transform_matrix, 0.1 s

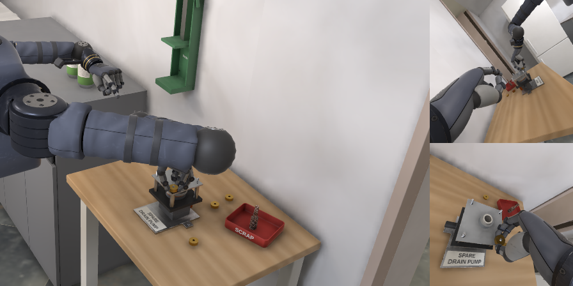R 454 -172 130, 0 1 -100, 92 -40 -1, 16, tips 11 32 123, 24 61 124, 6 64 124, -10 42 56, -22 41 52. L 501 222 201, 3 -64 -77, -3 77 -64, 0, tips 32 -78 95, 29 -109 121, 6 -40 64, -10 -38 59, -22 -37 55. Camera -303 -1082 958, 61 62 -50, 76 -64 12
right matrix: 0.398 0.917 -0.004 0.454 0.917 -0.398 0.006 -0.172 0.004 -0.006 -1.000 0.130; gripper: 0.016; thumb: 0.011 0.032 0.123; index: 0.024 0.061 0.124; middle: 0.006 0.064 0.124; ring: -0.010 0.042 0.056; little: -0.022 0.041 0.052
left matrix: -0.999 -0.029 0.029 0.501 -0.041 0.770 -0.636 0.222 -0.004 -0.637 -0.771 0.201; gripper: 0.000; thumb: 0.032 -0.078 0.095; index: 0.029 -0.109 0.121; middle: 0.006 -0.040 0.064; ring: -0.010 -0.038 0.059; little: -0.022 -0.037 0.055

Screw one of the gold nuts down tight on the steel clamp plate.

right matrix: 0.461 0.887 -0.003 0.455 0.887 -0.461 0.001 -0.173 -0.001 -0.003 -1.000 0.130; gripper: 0.001; thumb: 0.022 0.056 0.114; index: 0.022 0.053 0.121; middle: 0.006 0.052 0.120; ring: -0.010 0.043 0.056; little: -0.022 0.042 0.051
left matrix: -0.999 -0.030 0.029 0.501 -0.041 0.770 -0.636 0.222 -0.003 -0.637 -0.771 0.200; thumb: 0.033 -0.079 0.094; index: 0.029 -0.110 0.122; little: -0.021 -0.037 0.055
